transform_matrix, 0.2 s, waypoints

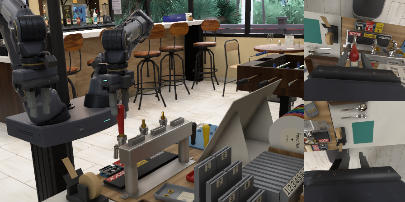R 430 -412 311, 0 0 -100, 0 -100 0, 30. L 476 -151 258, 0 0 -100, -4 100 0, 41. Base. Camera 1292 -952 579, -63 74 -25, 77 64 -4
right matrix: 1.000 0.002 -0.002 0.430 0.002 -1.000 -0.002 -0.412 -0.002 0.002 -1.000 0.311; gripper: 0.030
left matrix: -0.999 -0.039 0.002 0.476 -0.039 0.999 0.000 -0.151 -0.002 0.000 -1.000 0.258; gripper: 0.041
base: 0.000 0.000 0.000

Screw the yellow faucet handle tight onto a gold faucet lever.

right matrix: 1.000 0.002 -0.003 0.430 0.002 -1.000 -0.004 -0.412 -0.003 0.004 -1.000 0.311
left matrix: -0.999 -0.039 0.002 0.476 -0.039 0.999 -0.001 -0.151 -0.002 -0.001 -1.000 0.268
